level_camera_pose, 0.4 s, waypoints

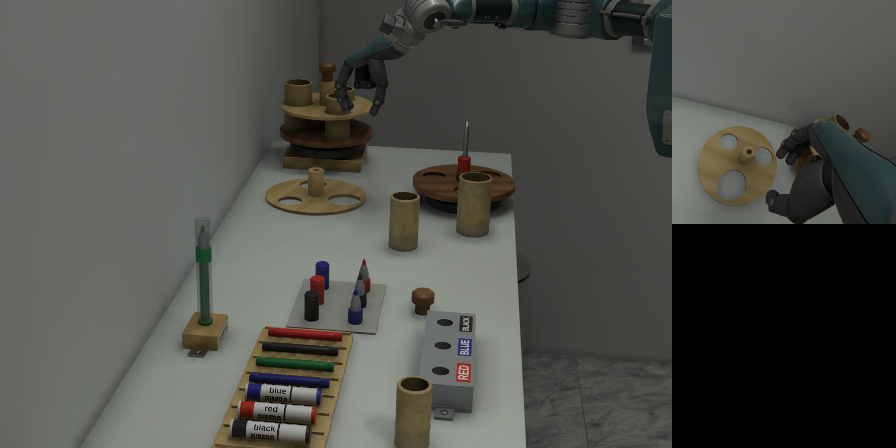R 55 542 1997, -7 100 -6, -85 -3 53, 40, tips 15 19 124, 24 75 125, 6 75 125, -10 40 66, -21 40 59. Base. Camera 723, 1 36 93, 100 -2 0
R514636749493600494415497553040t500500500i500500500m500500500r500500500l500500500 B500500500

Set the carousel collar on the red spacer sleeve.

R496649750499600498404499527040m500499500
